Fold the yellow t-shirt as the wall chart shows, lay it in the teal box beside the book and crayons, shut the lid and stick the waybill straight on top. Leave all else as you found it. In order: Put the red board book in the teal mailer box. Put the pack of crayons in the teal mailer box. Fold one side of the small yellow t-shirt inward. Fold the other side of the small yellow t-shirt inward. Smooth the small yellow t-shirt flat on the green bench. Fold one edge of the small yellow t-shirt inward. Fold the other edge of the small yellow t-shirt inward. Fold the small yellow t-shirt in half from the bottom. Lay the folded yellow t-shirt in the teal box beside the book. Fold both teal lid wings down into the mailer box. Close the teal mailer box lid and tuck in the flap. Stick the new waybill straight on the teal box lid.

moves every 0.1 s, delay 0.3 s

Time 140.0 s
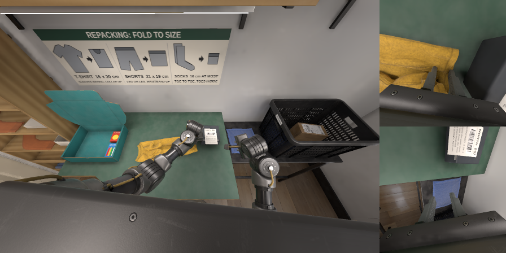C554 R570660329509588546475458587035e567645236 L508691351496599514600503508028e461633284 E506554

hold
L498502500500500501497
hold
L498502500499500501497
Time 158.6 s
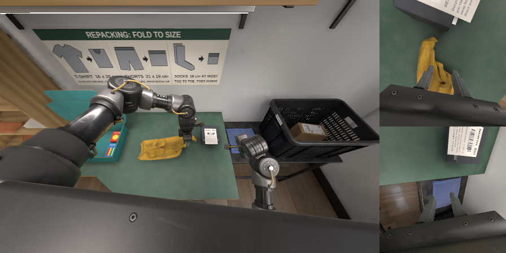C554 R570660329509588546475458587035e567645236 L499672344500600503508503400044e447573335 E506554

L491519499501500500490
L491521499
L493520500501500500495
L495519499
L498518500
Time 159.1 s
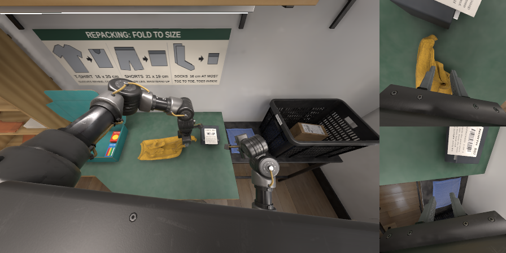C554 R570660329509588546475458587035e567645236 L498677344500600504508504400034e446576335 E506554

L499518499
L500517500
L499515500
L500512500
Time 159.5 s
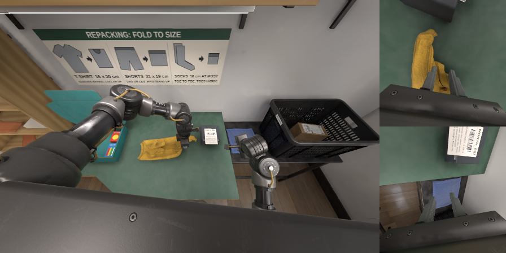C554 R570660329509588546475458587035e567645236 L495684344500600505508505400029e445581333 E506554

L500508500
L500506500
L500504500
L500504500
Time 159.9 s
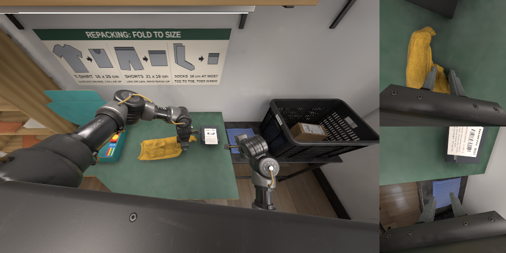C554 R570660329509588546475458587035e567645236 L495690344500600505508505400029e447585332 E506554

hold
hold
hold
L500503499499500500495
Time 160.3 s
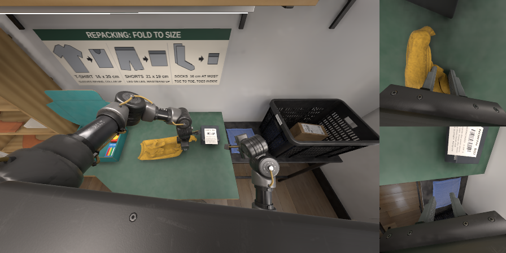C554 R570660329509588546475458587035e567645236 L496691344499600506508506400029e447586332 E506554

L500502499499500500490
L500502499499500500490
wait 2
L500502498499500499497
hold
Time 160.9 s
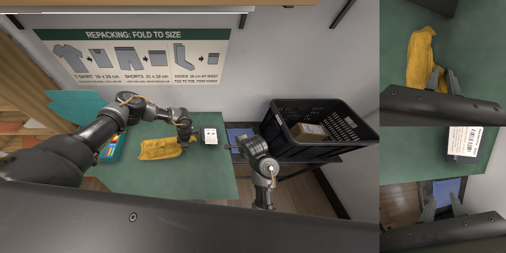C554 R570660329509588546475458587035e567645236 L496691344499600506508506400019e447586331 E506554

hold
hold
L499502498499500500496
hold
L499502498500500500493
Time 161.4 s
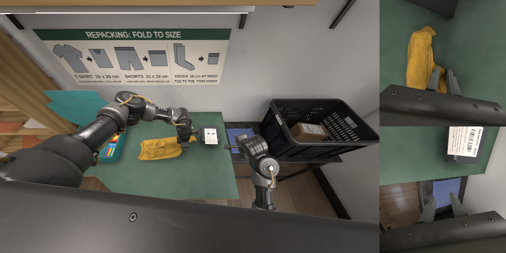C554 R570660329509588546475458587035e567645236 L496691344500600506508506400017e447586331 E506554

L500502498500500500493
hold
hold
hold
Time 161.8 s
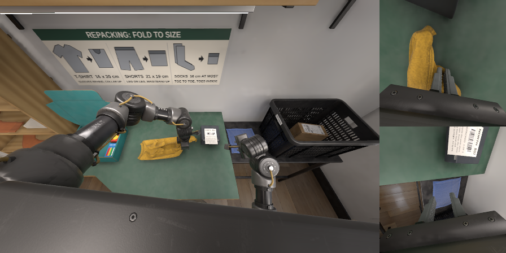C554 R570660329509588546475458587035e567645236 L496691344499600506508506400004e447586331 E506554

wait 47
L499502498
hold
hold
hold
L501496498e501495502
L502491496e501492503
L504488496
L505488496499500500495
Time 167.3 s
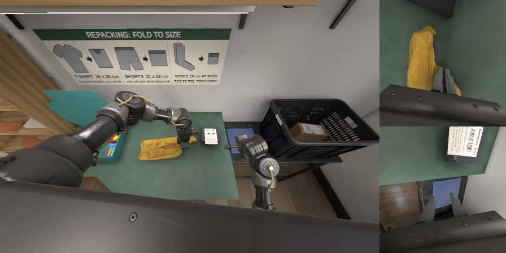C554 R570660329509588546475458587035e567645236 L496691344499600506508506401004e447585332 E506554

L506490496
L507493494500500500500
L508496493501500500500
L509496493
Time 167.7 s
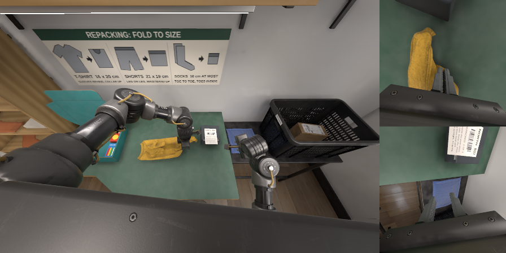C554 R570660329509588546475458587035e567645236 L497687342499600506508506400003e447583332 E506554

L511496492502500500500
L512497492502500500500
L513498490503500500500
L512499491503500501500
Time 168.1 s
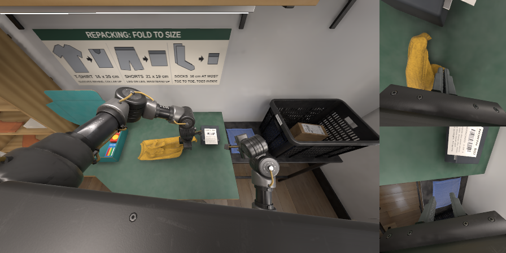C554 R570660329509588546475458587035e567645236 L500685340499600506508506401002e449582332 E506554

L509499493
hold
hold
hold
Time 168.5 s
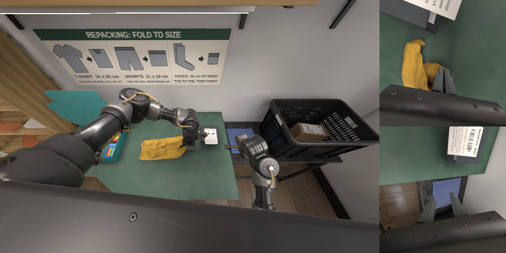C554 R570660329509588546475458587035e567645236 L504684336499600510508510401002e453583332 E506554

hold
L501496494502500500500
L503493487503500500500
L504491483504500500500
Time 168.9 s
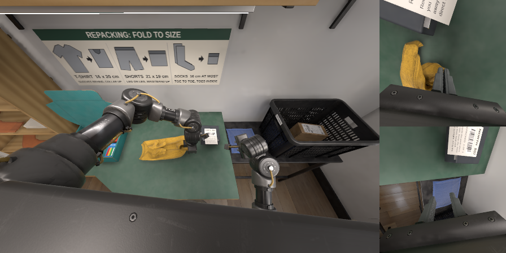C554 R570660329509588546475458587035e567645236 L505684336499599510508510401002e454583331 E506554

L504492482504500500500
L504494482503500500500
L504497483503500500500e511499498
L504499484503500501500e512499498
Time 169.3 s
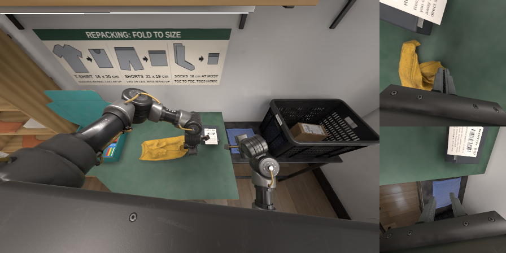C554 R570660329509588546475458587035e567645236 L506682332499599513508513401002e455583331 E506554

L504500484503500501500e513503496
L505502483503500501500e512506495
L504503483503499500500
L505504484503500500500
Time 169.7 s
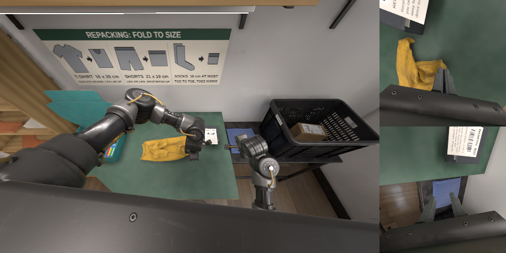C554 R570660329509588546475458587035e567645236 L507680325499598518508518402002e458582331 E506554

L505505484503500500500
L505507484
L505508485502500500500
L503506491
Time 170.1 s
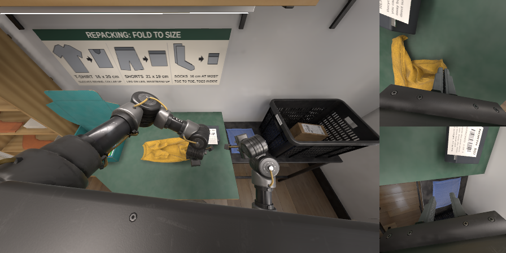C554 R570660329509588546475458587035e567645236 L509681319498598521508522403002e462585329 E506554

hold
hold
hold
hold
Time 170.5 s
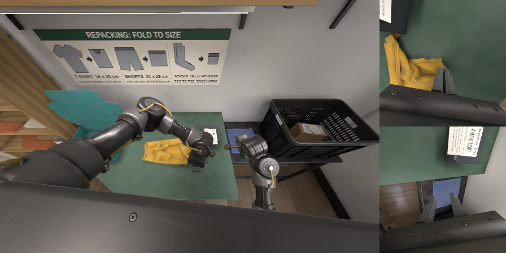C554 R570660329509588546475458587035e567645236 L511684314498597524508524403002e466588326 E506554

hold
L498502495499500500500
L496504491497500500500
L494506488495500500500
L494506488494500500500
L495507488494500499500
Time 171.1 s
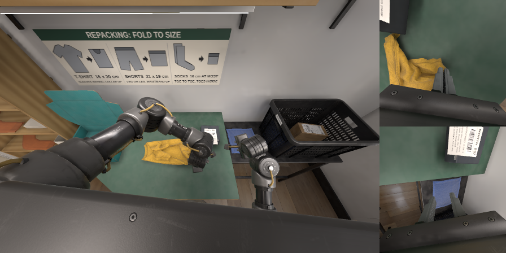C554 R570660329509588546475458587035e567645236 L510684313498597523508523403002e466589326 E506554

L495507488495500499500
L495507489495500499500
L495506490495500500510
L496504493497499500507
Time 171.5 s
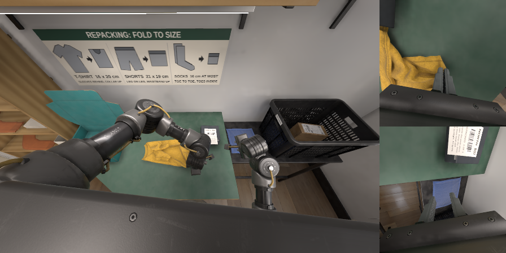C554 R570660329509588546475458587035e567645236 L508687309498599517508517402002e463591326 E506554

hold
hold
L500500499
hold
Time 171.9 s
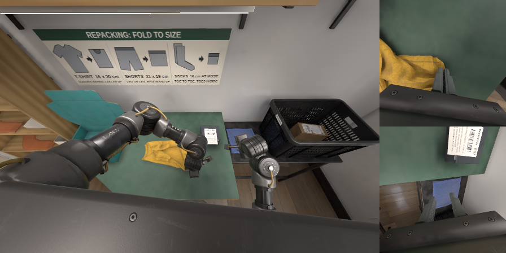C554 R570660329509588546475458587035e567645236 L507689305499599511508511401007e460593325 E506554

hold
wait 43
L500500500499500500508
hold
hold
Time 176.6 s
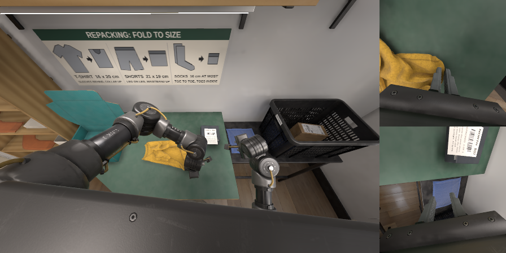C554 R570660329509588546475458587035e567645236 L506689305499599511508511401009e460593325 E506554

hold
L500499500500500500508
hold
L500498500500500500503
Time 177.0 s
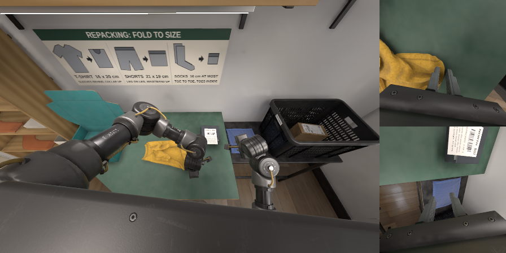C554 R570660329509588546475458587035e567645236 L506689305499599510509510401017e460593325 E506554

L501495500
L502491500
L503486500
L504483501500501500503e506486505
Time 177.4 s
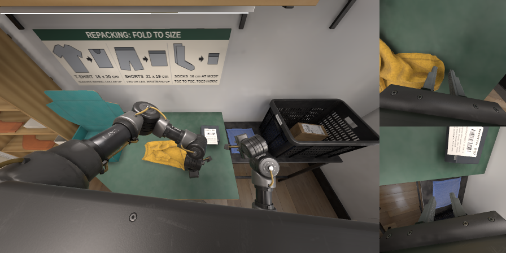C554 R570660329509588546475458587035e567645236 L506688305499599510509510401028e460593326 E506554

L505481503e509478508
L505481503499500500500e511474508
L506481504e508477507
L508482505497500500503e504481506
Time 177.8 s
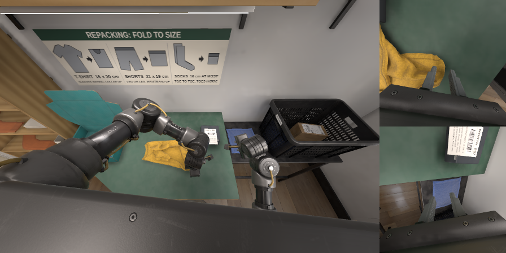C554 R570660329509588546475458587035e567645236 L508683305499599510508510401031e461590327 E506554

L509481507496500500500
L510480508495500499500
L510479509495500499500
L511481509494500499500e502480505
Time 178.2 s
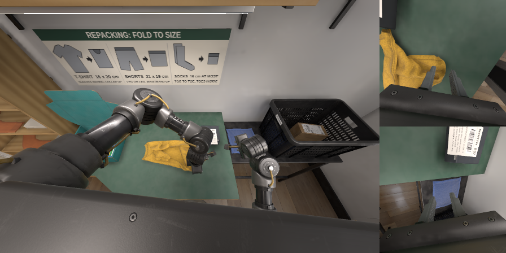C554 R570660329509588546475458587035e567645236 L511675307499600507508507401034e464580330 E506554

L508487506
L504494502
hold
hold
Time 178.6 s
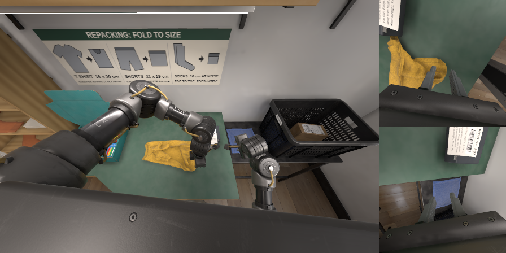C554 R570660329509588546475458587035e567645236 L515668310500600501508501400034e464575331 E506554

hold
R492503497501501503500 L499502511500501500500
R484505494502501506500 L498503521
R478507492503501508500 L498504528500502500500
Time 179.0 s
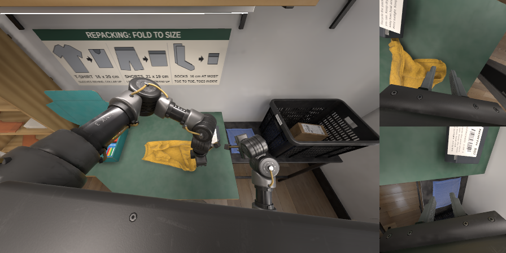C554 R570660329509588546475458587035e567645236 L515668310500600500508500400034e465573332 E506554

R477507492503501508500 L497504527500502500500
R477508491503501508500 L498504528500502500500
R478508491502502508500 L498504528500502500500
R478507492502502508500 L498503528
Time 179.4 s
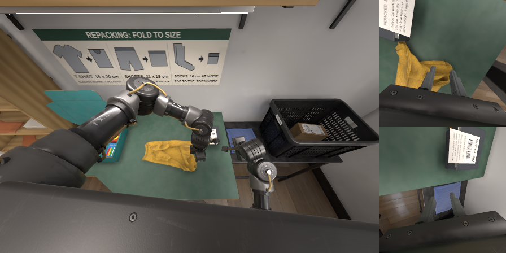C554 R563663327502587549480453586035e563645231 L514669319500600500506500400034e462572333 E506554

R478507492502501508500 L498504527501502500500
R478507492503501508500 L498504527501502500500e501495501
R477507491503501508500 L498504527500502500500
R478507492503501508500 L498503528500502500500
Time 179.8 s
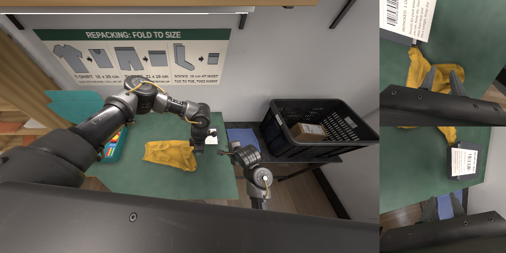C554 R555665324496586551486449585035e562645226 L514670328500600500504500400034e461572333 E506554

R478508492503501509500 L499504527500502500500
R478508492503502509500e529498488 L498504527500502500500
R477508491502502508500e532497489 L498504528500502500500
R478508491502501508500e524497490 L498504528
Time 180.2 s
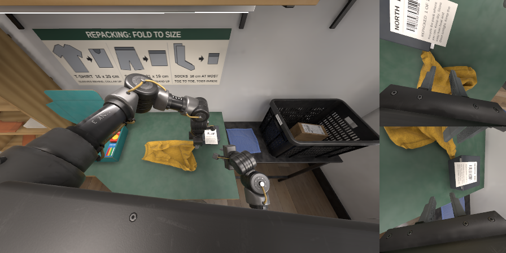C554 R546668321486582555494444583035e565645219 L513672340500600500501500400034e462571333 E506554

R479507492503501508500e507497488 L499503526501502500500
R486504494 L499502517
hold
hold
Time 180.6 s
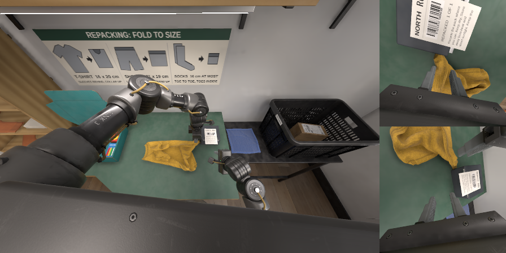C554 R538671318480579558501441581035e574644215 L513674350500600500499500400034e464571332 E506554

hold
hold
R500500501e511500506
Re533498516
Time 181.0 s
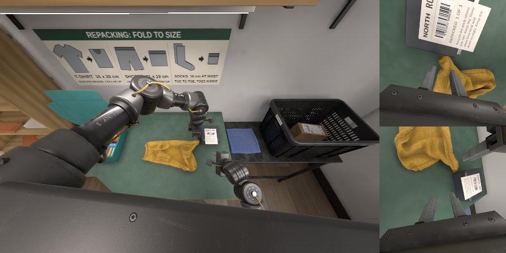C554 R536671317478578559503440580035e574644213 L513674353500600500498500400034e466571332 E506554

Re551495526
R500500500e556491531 L500500500
Re552488534
Re548485537
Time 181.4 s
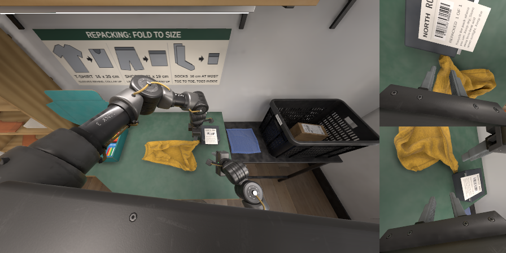C554 R536671317478578559503440580035e585643218 L513674353500600500498500400034e466571332 E506554

Re544482539
Re540480540
Re535479540
Re531478541
